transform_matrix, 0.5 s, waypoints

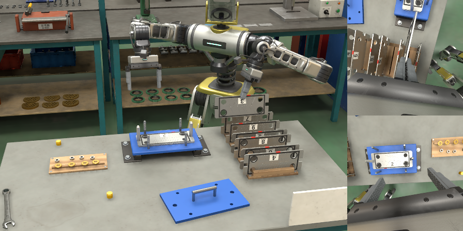R 608 -74 265, 22 17 -96, 74 -67 5, 110. L 375 255 205, 34 -16 -93, -77 -61 -17, 3. Base. Camera 2045 847 1002, -78 -43 -45, -48 88 1
right matrix: 0.633 0.742 0.220 0.608 0.725 -0.668 0.170 -0.074 0.273 0.052 -0.961 0.265; gripper: 0.110
left matrix: 0.541 -0.770 0.338 0.375 -0.773 -0.614 -0.162 0.255 0.332 -0.174 -0.927 0.205; gripper: 0.003
base: 0.000 0.000 0.000

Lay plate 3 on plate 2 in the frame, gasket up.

right matrix: 0.633 0.742 0.220 0.608 0.724 -0.668 0.171 -0.074 0.274 0.051 -0.960 0.265
left matrix: 0.401 -0.571 0.716 0.466 -0.882 -0.453 0.133 0.135 0.248 -0.685 -0.685 0.200; gripper: 0.000
